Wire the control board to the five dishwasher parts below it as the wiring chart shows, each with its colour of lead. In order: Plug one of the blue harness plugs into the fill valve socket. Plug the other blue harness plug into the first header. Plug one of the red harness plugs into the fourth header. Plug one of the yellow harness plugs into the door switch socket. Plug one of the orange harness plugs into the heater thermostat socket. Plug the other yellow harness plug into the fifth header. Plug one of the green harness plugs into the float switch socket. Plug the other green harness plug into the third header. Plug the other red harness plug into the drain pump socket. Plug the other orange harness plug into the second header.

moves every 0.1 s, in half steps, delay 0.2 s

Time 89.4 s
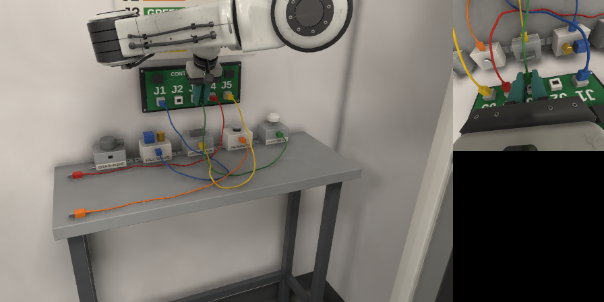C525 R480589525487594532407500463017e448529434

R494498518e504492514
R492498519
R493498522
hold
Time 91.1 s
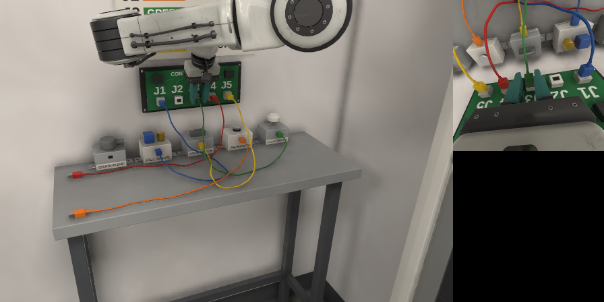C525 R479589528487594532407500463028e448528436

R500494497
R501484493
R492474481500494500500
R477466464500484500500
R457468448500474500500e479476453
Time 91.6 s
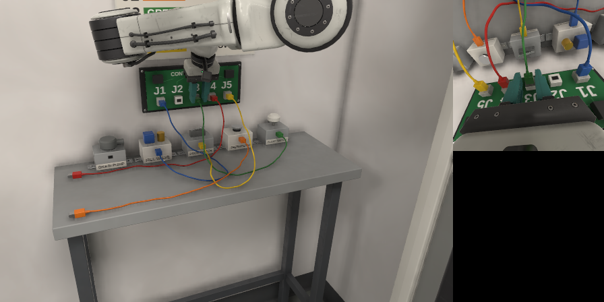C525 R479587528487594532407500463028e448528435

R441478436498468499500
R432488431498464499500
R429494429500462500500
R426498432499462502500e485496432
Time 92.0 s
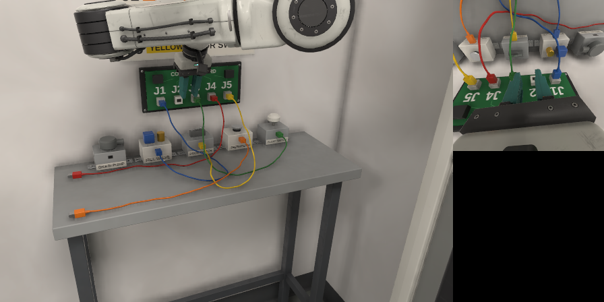C525 R470581517482594529415500447028e444524426

R425502433499462502500e488494434
R423510436500462500500e493500441
R420518440500462500500e496508443
R419524444498462499500e499510453
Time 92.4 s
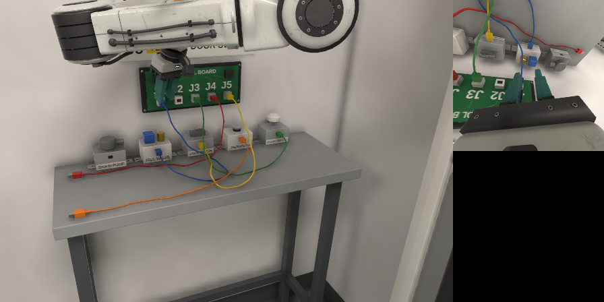C525 R454581503475594523433500426028e441524412

R420530450498462499500
R420536452500462500500
R419542457499462502500
R423546459499464502500e504518485
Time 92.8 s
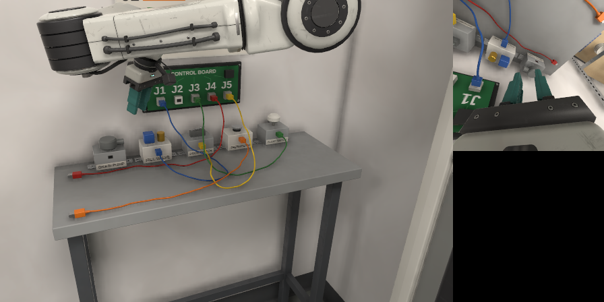C525 R437586491470594515457500410028e440526401

R425548463500464500500e505520491
R425552466502462501500e505526497
R430558470502462501500e507532508
R435566476500462500500e509536517
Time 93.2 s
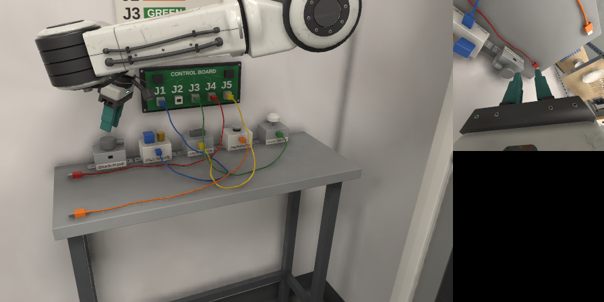C525 R420596482467594506483500401028e441531397

R441572484500462500500e509534530
R454572494499468502500
R465564506499474502500
R476550511502482501500
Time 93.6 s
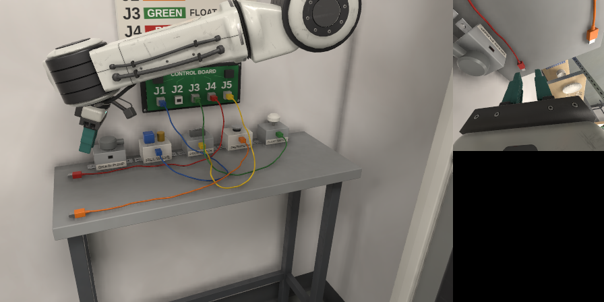C525 R405610477467594496512500401028e443538400

R486532512502490501500
R494514508
hold
hold
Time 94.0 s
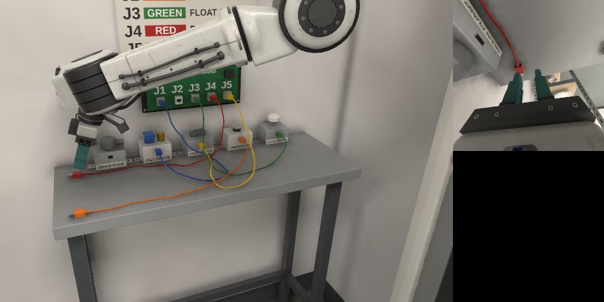C525 R399621478467594491527500404028e445544408

hold
R493508512500498500500
R487518523500496500500
R487526523
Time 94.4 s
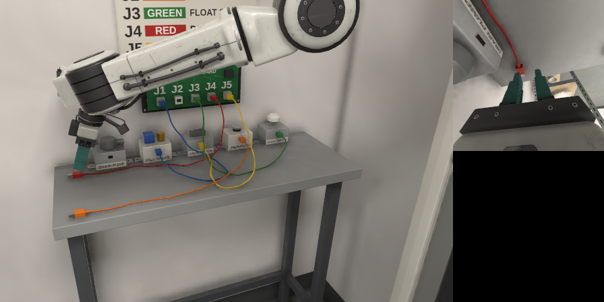C525 R399622479467594491527500404028e445544409

R490526515502498501500
R495528509502498501500
R500526503
R500518500
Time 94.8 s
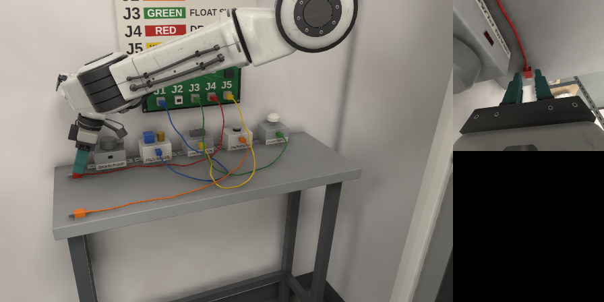C525 R396628483467594490529500404028e447546417

R498510499
hold
hold
R500498500500500500472
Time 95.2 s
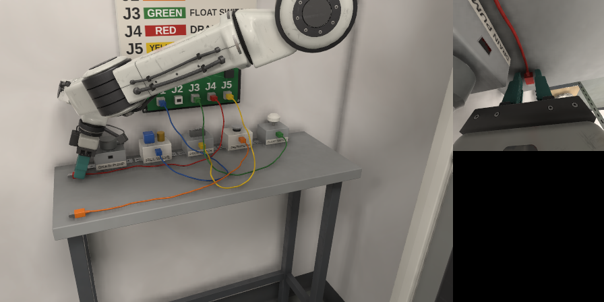C525 R396631484467594490529500404028e449548418

hold
hold
hold
hold
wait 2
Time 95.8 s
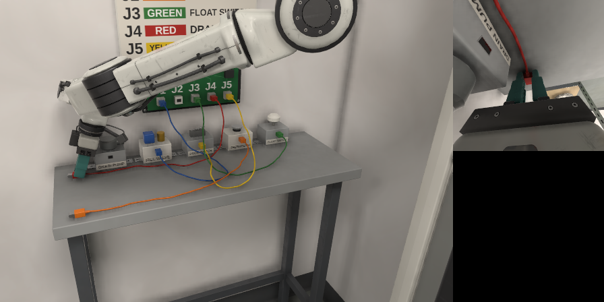C525 R396631484467594490529500404017e449548418

R500490500
R503478500500504500500e492484491
R504466498500512500500
R508462496500520500500
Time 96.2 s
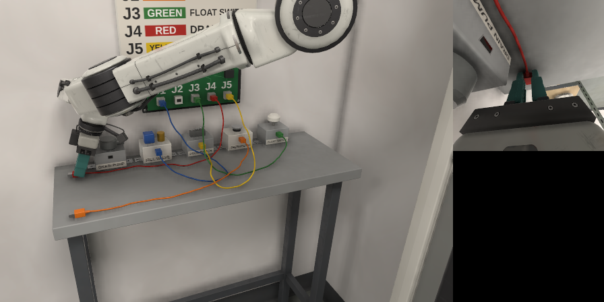C525 R396630484467594491529501404017e449548418

R514468496498528499500
R518474494500536500500
R525480491500538500500
R526482490500538500500
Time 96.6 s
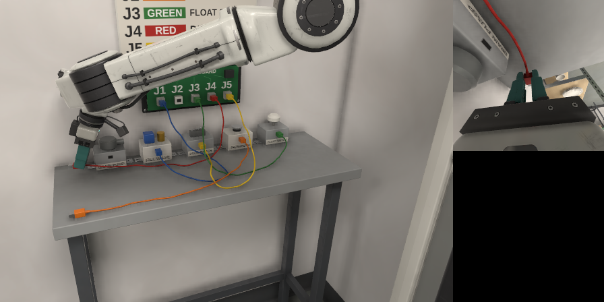C525 R398623483466594496512500401017e446545412

R529486490500538500500e493488454
R529486490500538500500
R529486490498538499500
R529488490498538499500
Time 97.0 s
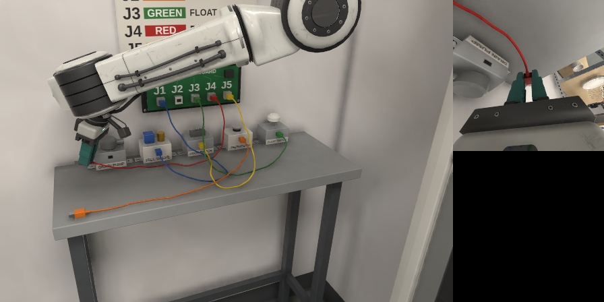C525 R404619481466594506483500401017e444543401

R531490489500540500500
R531490489500540500500
R532492492501538498500
R533498493501538498500e502492468
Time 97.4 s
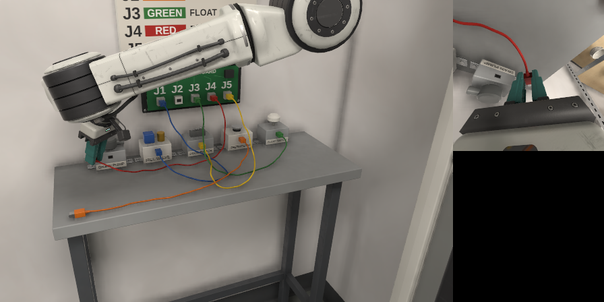C525 R410617478469594515455500411017e444542392

R532504498500538500500
R529508502500538500500
R523514510498538499500
R515518517500538500500
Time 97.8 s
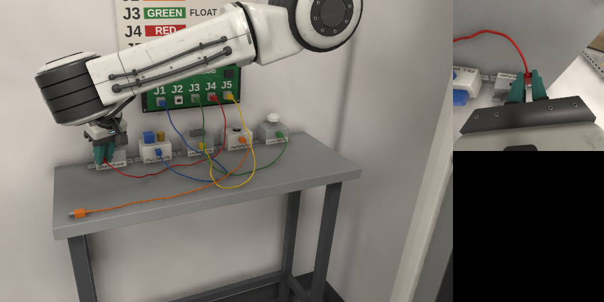C525 R417617477475594524432500427017e445540385

R510520526500538500500
R503518528500536500500
R499514530500530500500
R496510530500524500500
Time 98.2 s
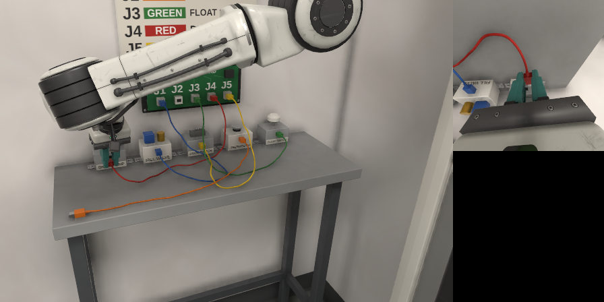C525 R420621482483594529414500449017e445542386

R494506523500514500500e497500523
R495502516
R498500506
hold
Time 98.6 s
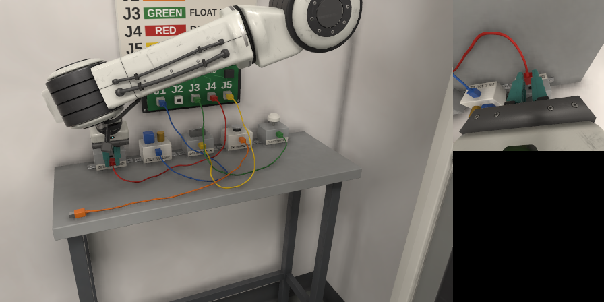C525 R419623487487594532407500462017e445544391

hold
hold
R499500504500502500500
R497500510
R494500513
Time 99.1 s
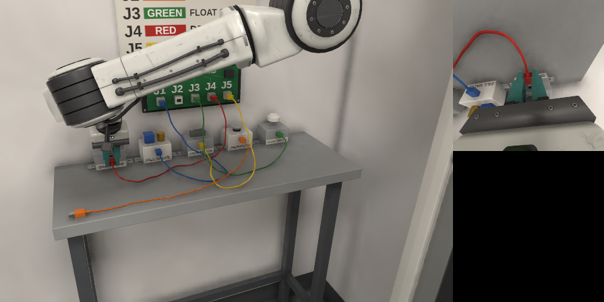C525 R419623488487594532407500462017e445544392

R493500515
R495498516502500501500
R491498524
R490502525
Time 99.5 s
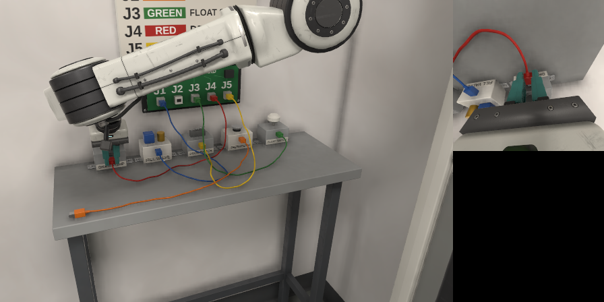C525 R419623489488594531407500463017e445544395

R493500522
R495500516
hold
R499502507
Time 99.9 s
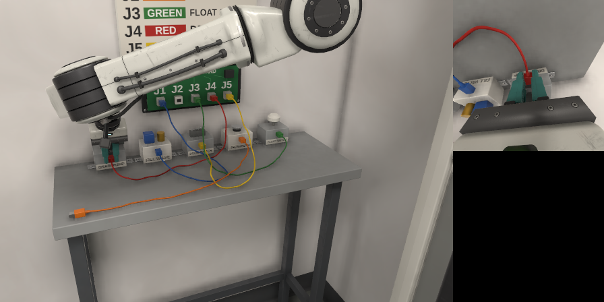C525 R417623492488595530407500463017e445544398

R503502500
hold
R503500500
hold
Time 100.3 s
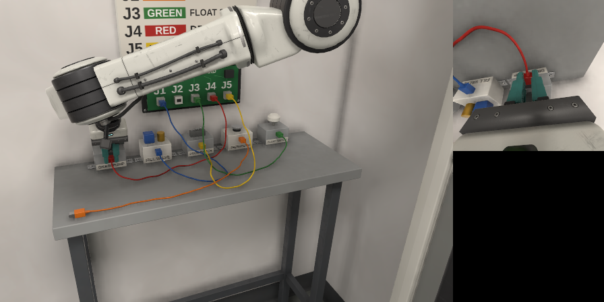C525 R417623492487594532407500463017e445544397

hold
R503500500500500500511
hold
hold
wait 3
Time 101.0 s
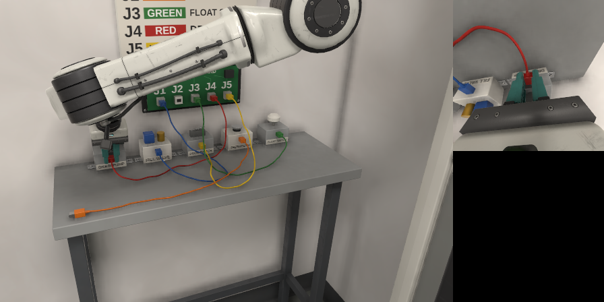C525 R418623492487594532407499463023e445545396

R500494497
R502486494500498500500
R504474485500492500500e495480481
R504466475500484500500e493472474
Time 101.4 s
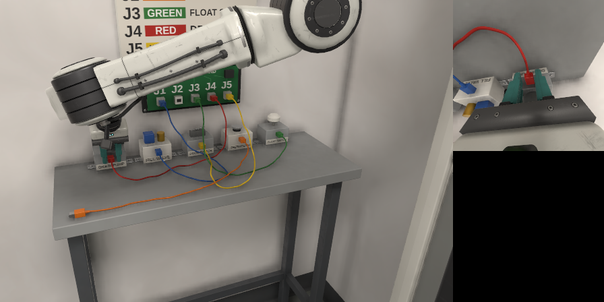C525 R418622492487594532407500463028e445545396

R504466465500476500500
R505474458501468498500
R505482455501462498500
R504486452498460499500
